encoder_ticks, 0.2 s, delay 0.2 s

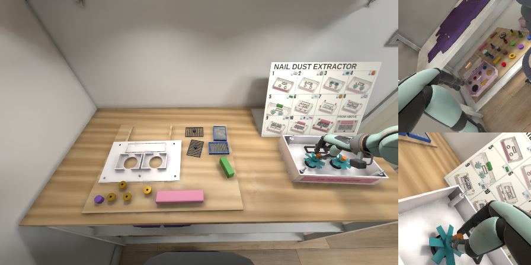R joints 31 105 -43 114 89 -32 30, 460 -421 870, 0 0 -100, 98 22 0, 3, tips 14 28 104, 13 49 106, 6 37 53. L joints -37 25 -17 81 39 9 -22, 70 331 469, 0 0 -100, -100 0 0, 81, tips 13 10 103, 18 -89 104, 3 -89 105. Torso joints 195. Base. Head 0 38. Camera 172 -1 1312, 66 0 -75, 0 -100 0
2399,3248,1564,3348,3064,1687,2387,3,14,28,104,13,49,106,6,37,53,1629,2332,1852,2972,2494,2152,1797,81,13,10,103,18,-89,104,3,-89,105,195,0,0,2048,2048,2480

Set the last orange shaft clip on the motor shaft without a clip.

2393,3237,1561,3344,3042,1691,2397,0,15,40,100,15,36,102,6,37,53,1629,2332,1852,2972,2494,2152,1798,81,13,10,103,18,-89,104,3,-89,105,195,0,0,2048,2048,2480
